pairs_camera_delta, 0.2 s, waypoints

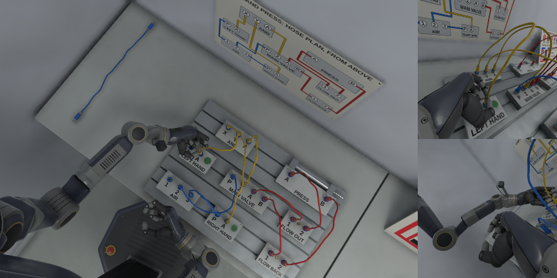R -200 231 1063, -99 -13 5, 13 -99 -10, 13, tips 17 27 106, 18 67 108, 6 43 74, -10 40 66, -21 39 60. L -25 45 1182, 52 66 54, -72 68 -14, 2, tips 19 -34 106, 20 -57 108, 6 -45 63, -10 -43 55, -22 -42 51. Base. Camera 1237, 0 -20 -98

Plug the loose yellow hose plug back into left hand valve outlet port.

R: position x=+0 y=+0 z=+0 grip=+1 thumb thumb_x=+0 thumb_y=+0 thumb_z=+0 index index_x=+0 index_y=+0 index_z=+0 middle middle_x=+0 middle_y=+0 middle_z=+0 ring ring_x=+0 ring_y=+0 ring_z=+0 little little_x=+1 little_y=+0 little_z=-1 | L: position x=+0 y=+2 z=+2 grip=-2 thumb thumb_x=+1 thumb_y=-14 thumb_z=-7 index index_x=+1 index_y=+15 index_z=-10 middle middle_x=+0 middle_y=+0 middle_z=+1 ring ring_x=+0 ring_y=+0 ring_z=+1 little little_x=+0 little_y=+0 little_z=+1 | base forward=+0 left=+0 turn_left=+0.0
